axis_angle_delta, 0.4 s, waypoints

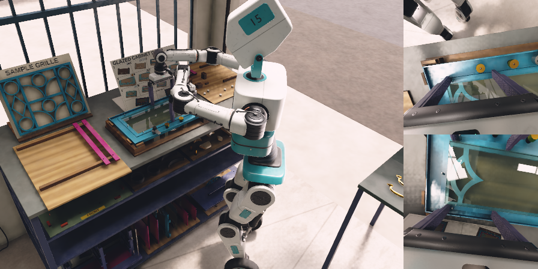R 558 -261 68, -4 4 -100, 64 77 0, 127. L 414 -140 69, 0 0 -100, 64 77 -1, 127. Base. Camera 87 1348 1123, 12 -78 -61, -98 -18 4

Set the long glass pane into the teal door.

right position: 0.0 0.0 0.0; rotation: 0.96 -0.27 0.04 0.4; gripper: 12.7
left position: 0.2 -0.1 0.1; rotation: 0.29 -0.96 -0.03 0.4; gripper: 12.7
base: 0.0 0.0 0.0
